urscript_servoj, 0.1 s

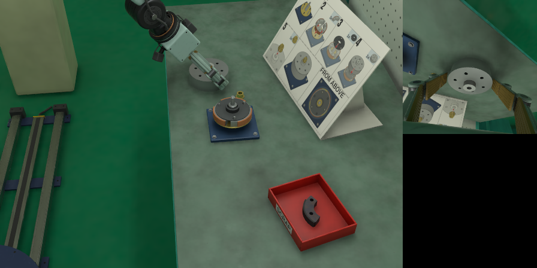R joints -26 54 113 0 -21 0, 838 387 30, 51 25 -82, -43 90 0, 140. Torso joints 205. Camera 724 -929 999, 4 73 -68, 100 -9 -3
servoj([-0.4471, 0.9461, 1.9654, 0.0013, -0.3735, -0.0010])
rq_move(52)
set_torso([0.205])

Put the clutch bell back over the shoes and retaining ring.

rq_move(100)
